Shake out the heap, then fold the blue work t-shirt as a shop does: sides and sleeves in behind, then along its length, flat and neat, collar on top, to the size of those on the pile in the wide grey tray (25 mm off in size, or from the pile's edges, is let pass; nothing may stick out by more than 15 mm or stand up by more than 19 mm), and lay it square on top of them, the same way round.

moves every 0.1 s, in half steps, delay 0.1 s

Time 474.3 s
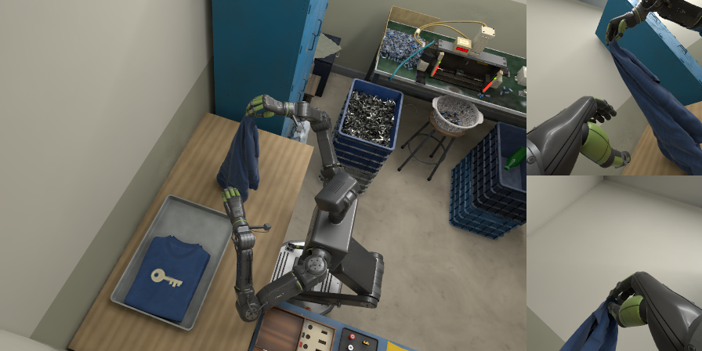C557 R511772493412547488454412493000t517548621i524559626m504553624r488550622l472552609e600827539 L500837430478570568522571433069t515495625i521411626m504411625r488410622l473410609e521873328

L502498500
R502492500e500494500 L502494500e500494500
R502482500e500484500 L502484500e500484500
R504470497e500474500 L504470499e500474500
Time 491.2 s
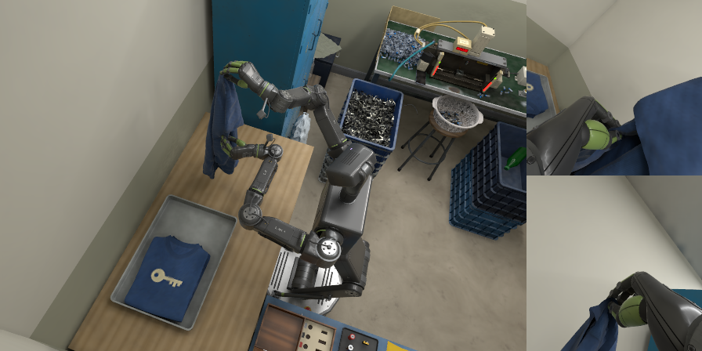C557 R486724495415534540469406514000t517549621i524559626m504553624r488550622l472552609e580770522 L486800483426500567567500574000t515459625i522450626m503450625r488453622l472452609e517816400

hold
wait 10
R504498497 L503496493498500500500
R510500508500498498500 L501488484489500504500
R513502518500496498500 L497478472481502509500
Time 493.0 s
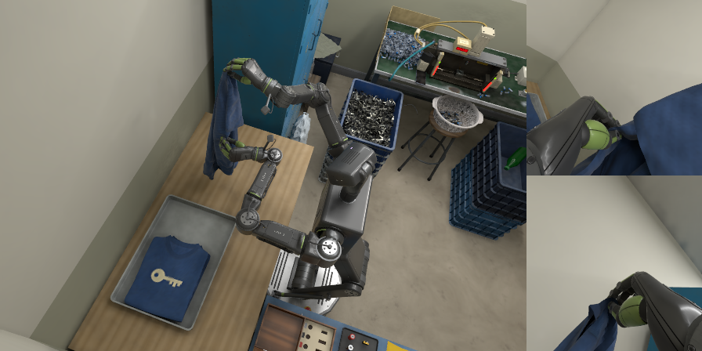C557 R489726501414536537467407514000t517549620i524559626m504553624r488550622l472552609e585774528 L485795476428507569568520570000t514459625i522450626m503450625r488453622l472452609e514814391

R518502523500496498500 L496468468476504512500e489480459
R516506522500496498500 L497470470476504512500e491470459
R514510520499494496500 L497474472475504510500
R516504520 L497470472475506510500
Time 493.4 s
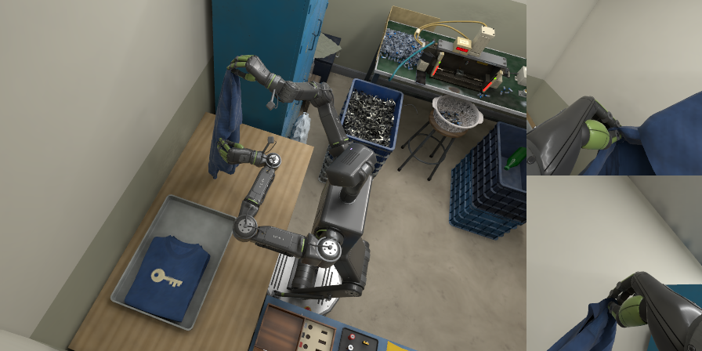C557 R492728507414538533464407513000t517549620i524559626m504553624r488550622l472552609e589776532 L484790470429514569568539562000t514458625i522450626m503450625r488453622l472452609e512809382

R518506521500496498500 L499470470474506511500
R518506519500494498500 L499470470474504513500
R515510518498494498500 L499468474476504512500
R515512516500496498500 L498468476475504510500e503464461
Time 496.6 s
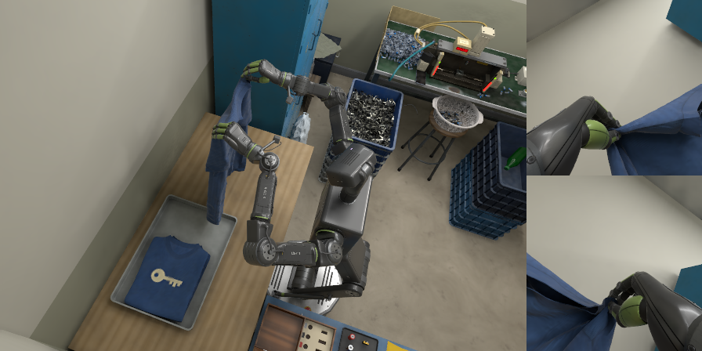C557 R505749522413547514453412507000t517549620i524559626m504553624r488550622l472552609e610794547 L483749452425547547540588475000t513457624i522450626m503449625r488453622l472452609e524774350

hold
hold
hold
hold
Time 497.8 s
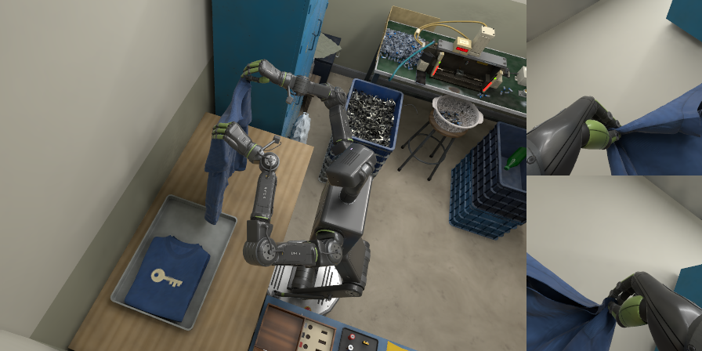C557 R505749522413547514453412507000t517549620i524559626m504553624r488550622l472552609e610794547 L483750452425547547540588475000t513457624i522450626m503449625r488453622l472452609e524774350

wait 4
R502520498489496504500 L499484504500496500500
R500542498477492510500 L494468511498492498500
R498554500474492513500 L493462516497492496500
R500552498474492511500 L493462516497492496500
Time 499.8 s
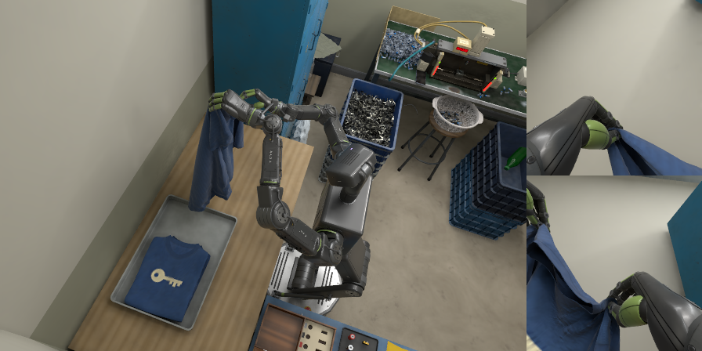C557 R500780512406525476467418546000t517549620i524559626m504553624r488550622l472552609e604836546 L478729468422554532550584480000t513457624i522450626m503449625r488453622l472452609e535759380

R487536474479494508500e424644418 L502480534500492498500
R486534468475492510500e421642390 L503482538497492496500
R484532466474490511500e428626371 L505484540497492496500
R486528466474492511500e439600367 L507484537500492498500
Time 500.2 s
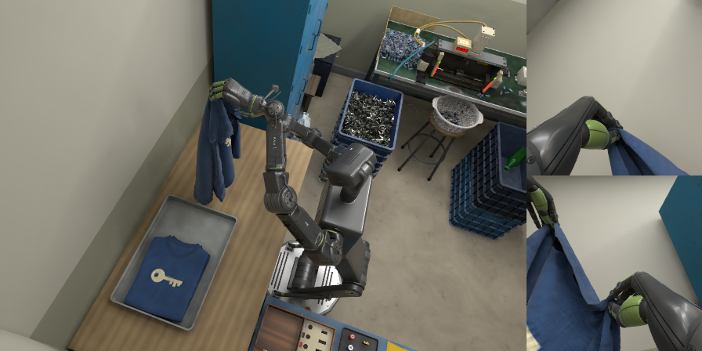C557 R498788507406514468469425558000t517549620i524559626m504553624r488550622l472552609e589865524 L478726477422557527554582481000t513457624i522450626m503449625r488453622l472452609e543758396

R491518475483496507500e466558413 L506490521500494500500
Re488520466
hold
hold
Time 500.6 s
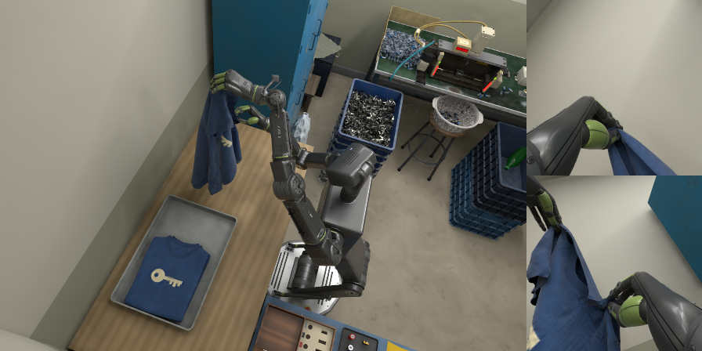C557 R496791503407507464470430565000t517549620i524559626m504553624r488550622l472552609e584873512 L479724482422557524555582483000t513457624i522450626m503449625r488453622l472452609e547759402

L501500496
hold
Rt502519490i496481492m500495497r500502500l500501500
Rt500502498i497494497m500505500r499511501l499508501
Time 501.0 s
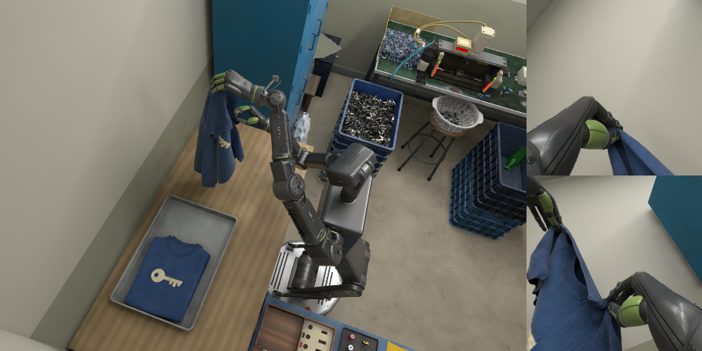C557 R496791503407507464470430565000t517549620i524559626m504553624r488550622l472552609e584872512 L479724481422557524555582483000t513457624i522450626m503449625r488453622l472452609e547759402

Rt498478503i497511499m500519501r499524501l499520501
R501498496t499465504i498516499m500525501r500526500l500523500
Rt499465504i499521500m500520501r501517499l501520499
Rt500481501i500513500r501509499l501512499
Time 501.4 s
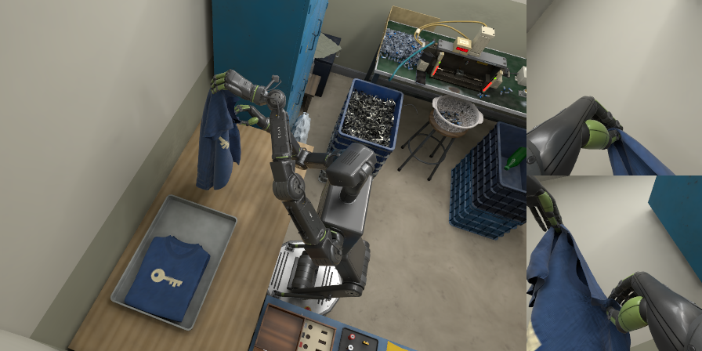C557 R496791503407507464470430565033t515525624i521571625m504574625r487575623l471573610e584872512 L479724482422557524554582483000t513457624i522450626m503449625r488453622l472452609e547759402

Rt500495500i500505500l501506499
hold
hold
hold
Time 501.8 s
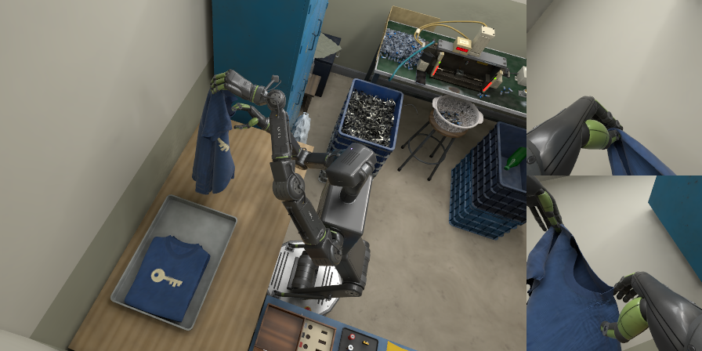C557 R496791503407507464470430565051t515514624i521580625m504579625r488580622l472582609e584873512 L479724481422557524554582483000t513457624i522450626m503449625r488453622l472452609e547759402

hold
hold
R533502512e520512500
R564506527e546520510
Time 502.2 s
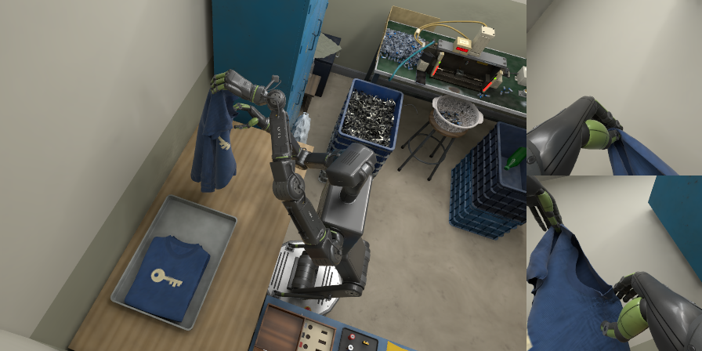C557 R496791503407507464470430565050t515514624i521579625m504579625r488580622l472582609e586874512 L479724481422557524554582483000t513457624i522450626m503449625r488453622l472452609e547759402

R577506533e563516525
R573506532498498500500e568510530
R550514519489498498500
R528522507479498494500
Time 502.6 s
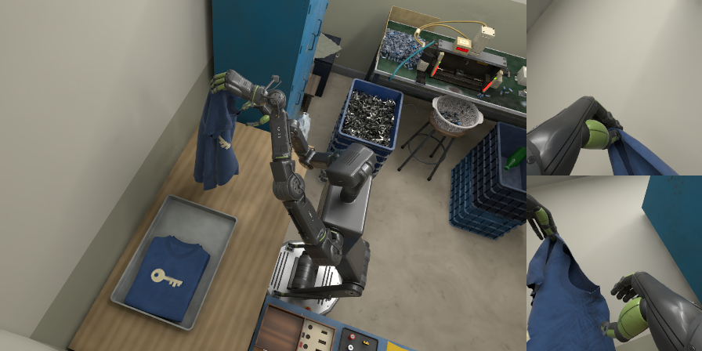C557 R512794511407506463470431566050t515514624i521579625m504579625r488580622l472582609e599877516 L479724482421557524554582483000t513457624i522450626m503449625r488453622l472452609e547759402

R514526499472496491500
R512524500472496491500 L499498492
R517526503472496489500
R519526505474498488500
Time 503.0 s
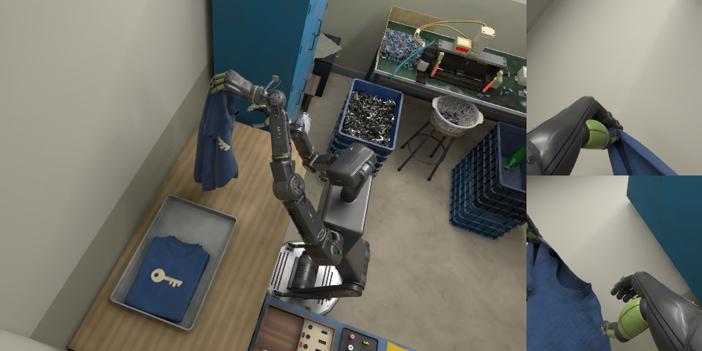C557 R515800512409505460464448577050t515514624i521579625m504579625r488580622l472582609e601881512 L478724481422557524555582483000t513457624i522450626m503449625r488453622l472452609e546759402

R519524505474498490500
R516526501472496491500
R516526501472496491500
R514526501472498491500
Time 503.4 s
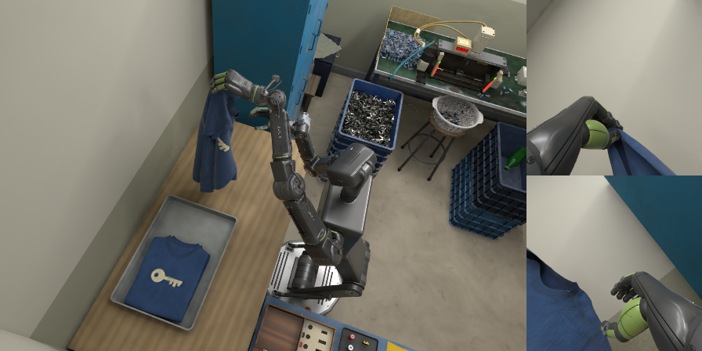C557 R519806514410503457458468585050t515514624i521579625m504579625r488580622l472582609e603884508 L479724482421557524554582483000t513457624i522450626m503449625r488453622l472452609e547759402

R517524503474498490500
R517524503474496488500
R517526503472496489500e503508485
R516524501474498490500
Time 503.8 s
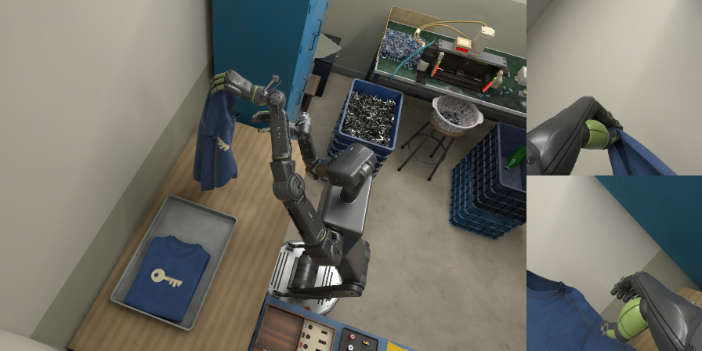C557 R522812515411501454454490588050t515514624i521579625m504579625r488580622l472582609e605885505 L479724481422557524554582483000t513457624i522450626m503449625r488453622l472452609e547759402

R510514498485498495500
R504502497
hold
hold
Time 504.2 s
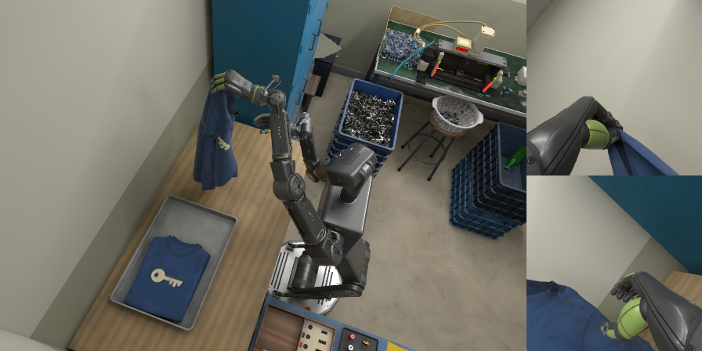C557 R523815515412499453453500588050t515514624i521579625m504579625r488580622l472582609e605886504 L479724481422557524554582483000t513457624i522450626m503449625r488453622l472452609e547759403

hold
hold
hold
hold
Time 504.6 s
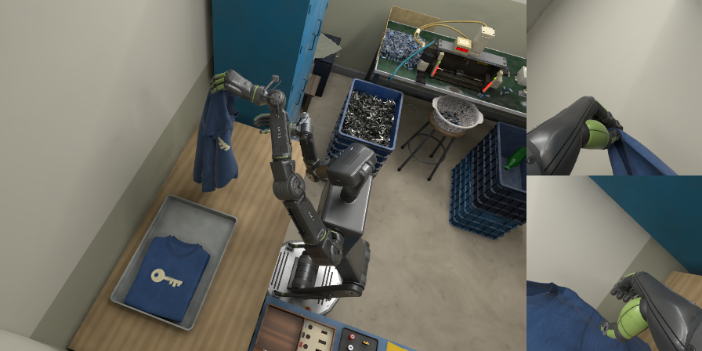C557 R523815515412499453453500588050t515514624i521579625m504579625r488580622l472582609e605886504 L479724482422557524554582483000t513457624i522450626m503449625r488453622l472452609e547759403

hold
hold
hold
hold
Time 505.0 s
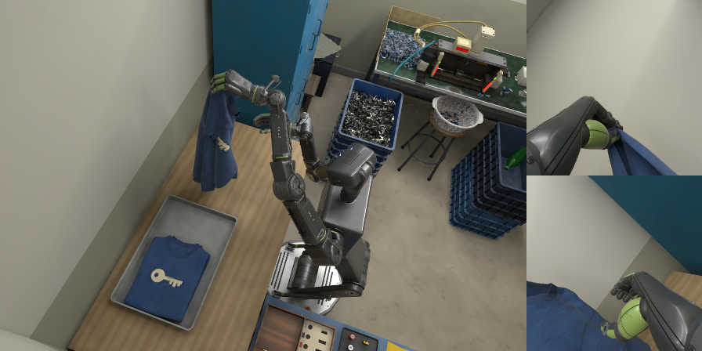C557 R523815515412499453453500588050t515514624i521579625m504579625r488580622l472582609e605886504 L479724481422557524554582483000t513457624i522450626m503449625r488453622l472452609e547759403

hold
hold
hold
hold
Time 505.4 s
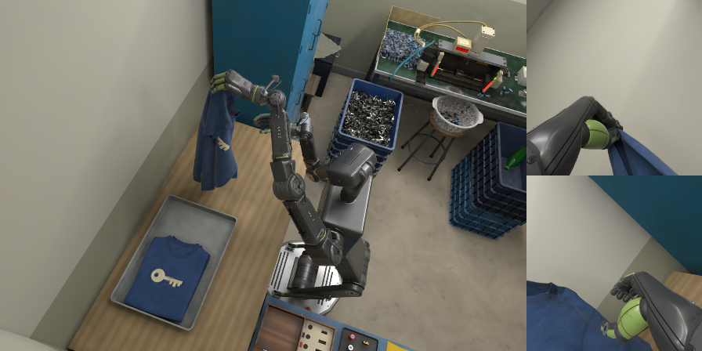C557 R523815515412499453453500588050t515514624i521579625m504579625r488580622l472582609e605886504 L479724481422557524554582483000t513457624i522450626m503449625r488453622l472452609e547759403

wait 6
R486496502500488500500
R471494507500478500500
R465492510500474500500
R465492510500472500500
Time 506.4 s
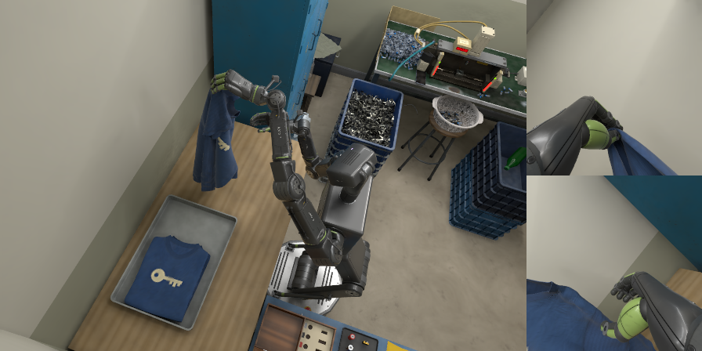C557 R518814516419499442442500581050t515514624i521579625m504579625r488580622l472582609e604883509 L479724481422557524554582483000t513457624i522450626m503449625r488453622l472452609e547759403

R465494510500472500500
R467492508502472500500
R467492508502472500500e472472527
R467492508500474500500
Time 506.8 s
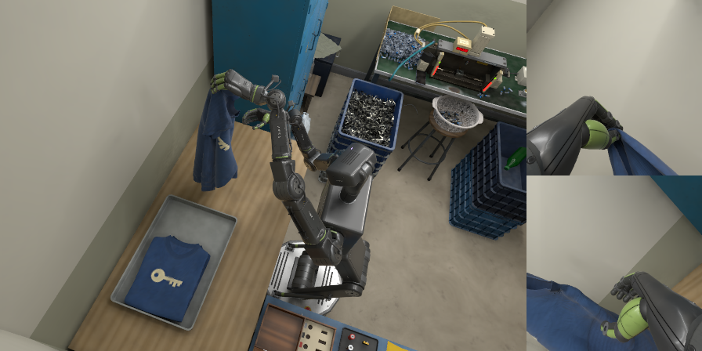C557 R511813518433500426426499567050t515514624i521579625m504579625r488580622l472582609e600877517 L479724482422557524554582483000t513457624i522450626m503449625r488453622l472452609e546759402

R465494508500474500500
R467494508500476500500
R482494503500484500500
hold
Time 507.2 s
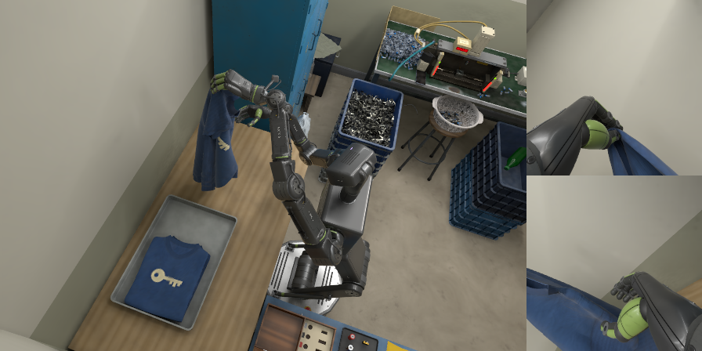C557 R505812520447500415415500553050t515514624i521579625m504579625r488580622l472582609e594871521 L478724482422557524555582483000t513457624i522450626m503449625r488453622l472452609e546759402

hold
hold
hold
hold
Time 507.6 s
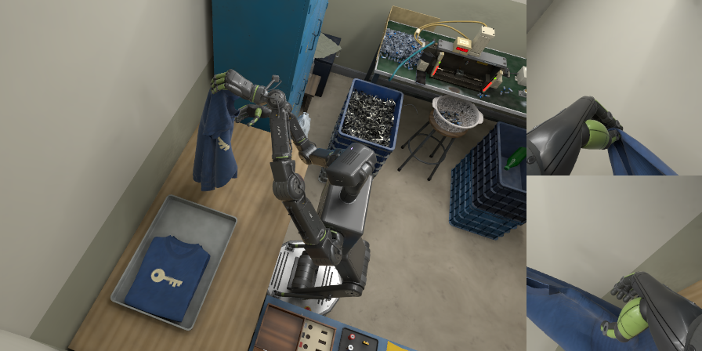C557 R505812520447500415415499553050t515514624i521579625m504579625r488580622l472582609e594871521 L479724481421557524554582483000t513457624i522450626m503449625r488453622l472452609e546759402

hold
hold
hold
hold
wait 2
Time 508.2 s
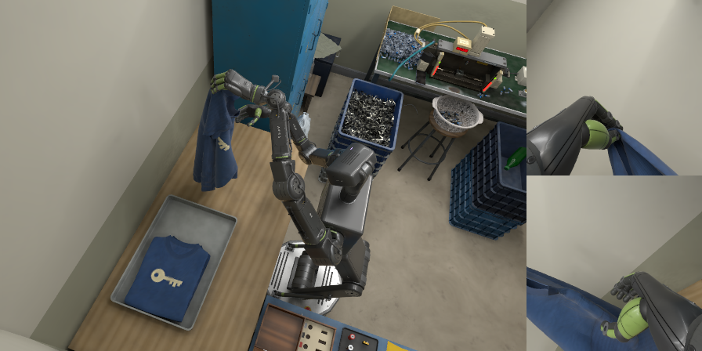C557 R505812520447500415415500553050t515514624i521579625m504579625r488580622l472582609e594871521 L479724482422557524554582483000t513457624i522450626m503449625r488453622l472452609e546759402

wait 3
R481498483500494500500
R458500471500488500500
R449500464500484500500
R453498464500486500500
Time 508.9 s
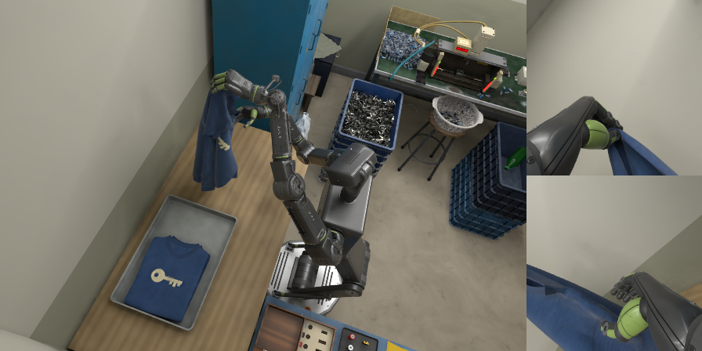C557 R498813515454500411411500546050t515514624i521579625m504579625r488580622l472582609e588869520 L479724482421557524554582483000t513457624i522450626m503449625r488453622l472452609e546759402

R467498463500492500500
R483498464e481502485
R489496463e485506482
R489496463e487504484
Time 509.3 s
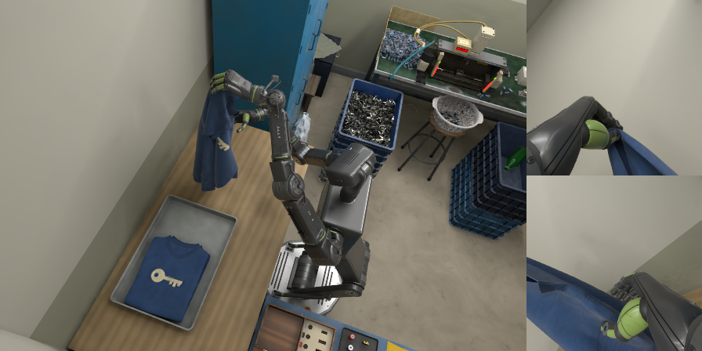C557 R492813508457500410410500543050t515514624i521579625m504579625r488580622l472582609e583869517 L479724482422557524554582483000t513457624i522450626m503449625r488453622l472452609e547759402

R489496461e487504486
R489498463e490504488
R492498477e493500493
Re495498497
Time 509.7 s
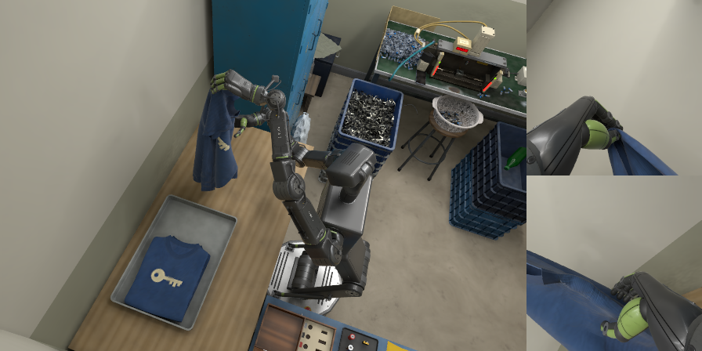C557 R490813501457500410410500543050t515514624i521579625m504579625r488580622l472582609e582869514 L479724481422557524554582483000t513457624i522450626m503449625r488453622l472452609e547759403

hold
R504498497
hold
hold
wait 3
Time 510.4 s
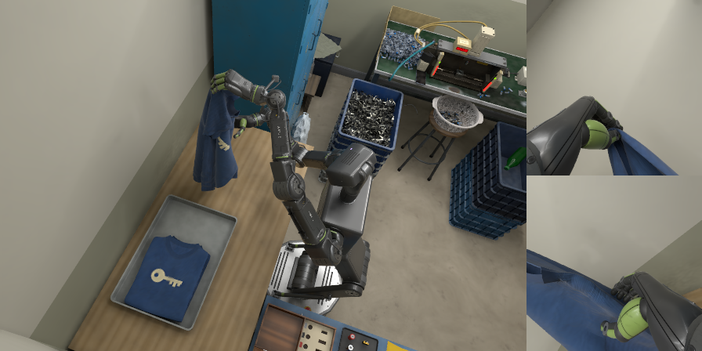C557 R490813501457500410410500543050t515514624i521579625m504579625r488580622l472582609e582870514 L479724482422557524554582483000t513457624i522450626m503449625r488453622l472452609e547759403

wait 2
Rt500506500i500495500m500495500r500495500l500495500
hold
Rt500506500i500495500m500495500r500495500l500495500
Rt500504500i500495500m500495500r500495500l500495500
Rt500504500i500495500m500495500r500494500l500495500
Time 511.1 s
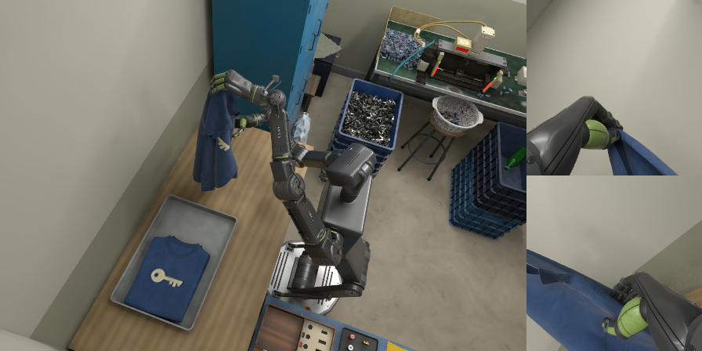C557 R490813501457500410410500543039t515520624i521574625m504574625r488575622l472577609e582870514 L479724482422557524554582483000t513457624i522450626m503449625r488453622l472452609e547759403

Rt500504500i500495500m500495500r500494500l500495500
Rt500504500i500495500m500495500r500494500l500495500
Rt500504500i500495500m500495500r500494500l500495500
Rt500504500i500495500m500495500r500494500l500495500
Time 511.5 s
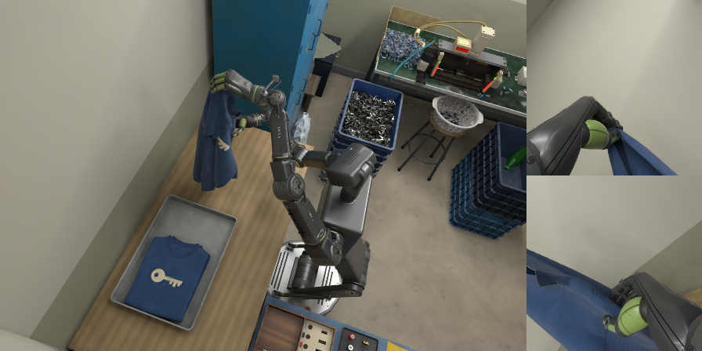C557 R490813501457500410410500543027t515525625i521567625m504567625r488566622l472569609e582870514 L479724482422557524554582483000t513457624i522450626m503449625r488453622l472452609e547759403

Rt500505500i500495500m500495500r500494500l500495500
Rt500505500i500495500m500495500r500494500l500495500
Rt499505500i500495500m500495500r500494500l500495500
Rt499505500i500495500m500495500r500494500l500495500
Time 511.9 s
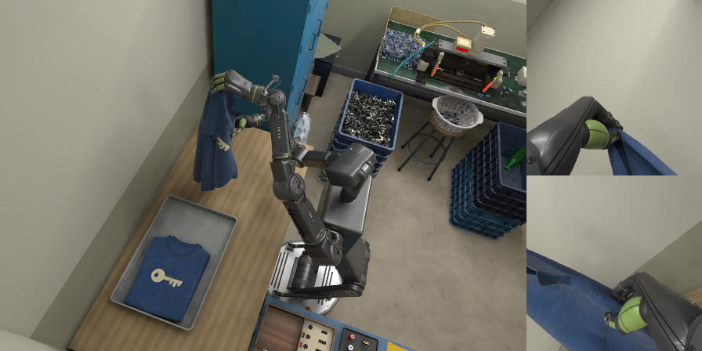C557 R490813501457500410410500543015t515531625i521561625m504561625r488559622l472563609e582870514 L479724482422557524554582483000t513457624i522450626m503449625r488453622l472452609e547759403

Rt500505500i500495500m500495500r500494500l501495500
Rt500505500i500495500m500495500r500494500l501495500
Rt500505500i500495500m500494500r500494499l500495500
Rt500505500i500494500m500494500r500494499l500495500
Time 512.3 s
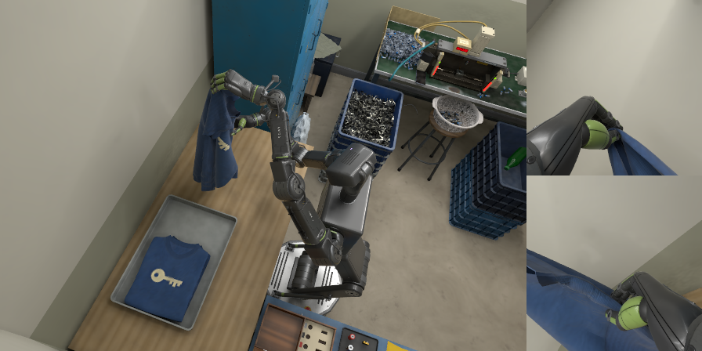C557 R490813501457500410410500543004t515536625i521556626m504555626r488552622l473557609e582870514 L479724482422557524554582483000t513457624i522450626m503449625r488453622l472452609e547759403

Rt500506500i500494500m500494500l500495500
Rt500506500i500493499m500494500l500495500
Rt500509499l500495500
Rt501511497i499493498m501496498
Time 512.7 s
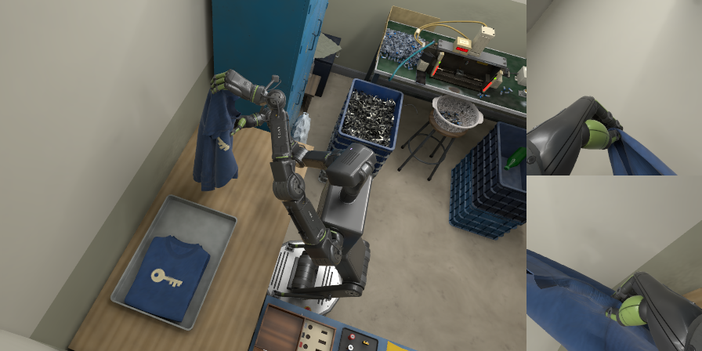C557 R490813501457500410410500543000t515538626i522552626m503549627r488547621l472550609e582870514 L479724482422557524554582483000t513457624i522450626m503449625r488453622l472452609e547759403

Rt502524491i498486495m501493496
Rt504535483i497479491m501490494
Rt505539480i497478490m501489494
Rm502490494
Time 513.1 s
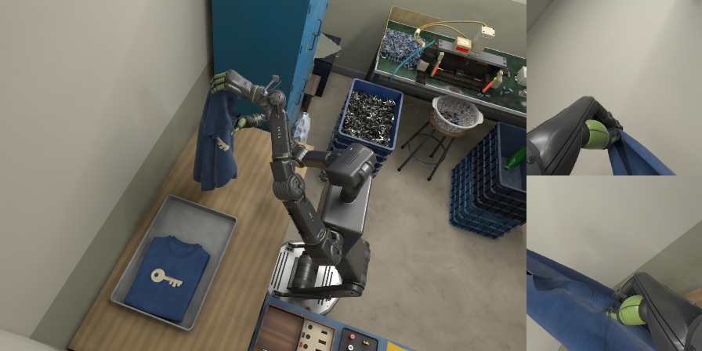C557 R490813501457500410410500543000t515539626i522551626m502547625r488547621l472549609e582870514 L479724482422557524554582483000t513457624i522450626m503449625r488453622l472452609e547759403

Rm503491495
Rt504538481
hold
hold
hold
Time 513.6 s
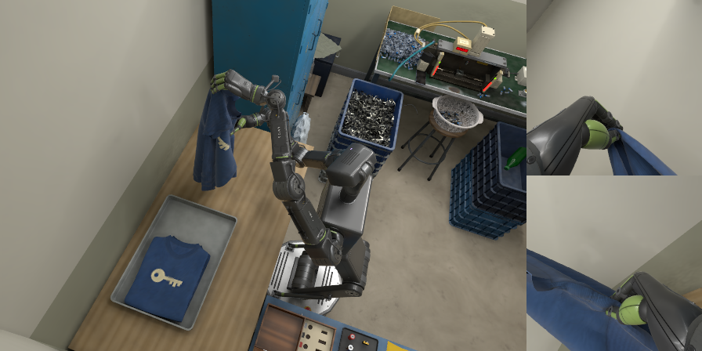C557 R490813501457500410410500543000t516540626i523551626m503547625r488547621l472549609e582870514 L479724482422557524554582483000t513457624i522450626m503449625r488453622l472452609e547759403

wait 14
B500498500
B500492500
B500482500
B500471500
R506500509500500500500 B500462500
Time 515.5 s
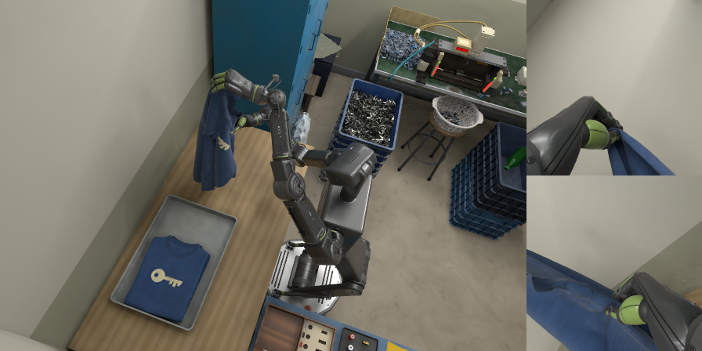C557 R491812504457500410410500543000t516540626i523551626m503547625r488547621l472549609e584870521 L479724484422557524555582483000t513457624i522450626m503449625r488453622l472452609e549759409

B500456500
R505498505 B500451500
B500447500
B500446500
